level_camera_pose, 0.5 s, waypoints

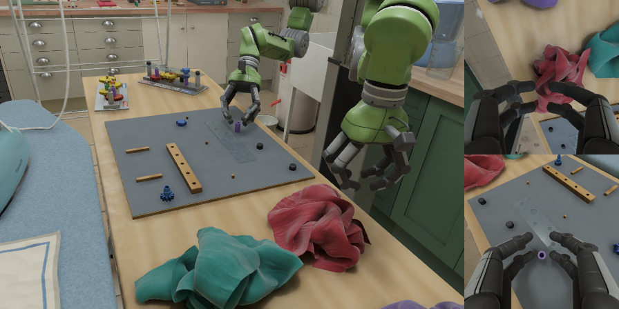R 33 398 907, -16 72 -68, -97 0 23, 25, tips 18 -21 147, 18 21 147, -18 21 147, -18 -21 146. L 230 330 493, 0 100 0, -100 0 -9, 17, tips 18 16 131, 18 -16 131, -18 -16 130, -18 16 130. Base. Camera 454, 2 49 87, 100 -4 0
R508600477484572432403500523025t500500500i500500500m500500500r500500500 L557583373500600500400500491017t500500500i500500500m500500500r500500500 B500500500

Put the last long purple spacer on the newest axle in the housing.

R508601477484572432403500523015t500505500i500494500m500495500r500505500 L557582373500600500400500491017
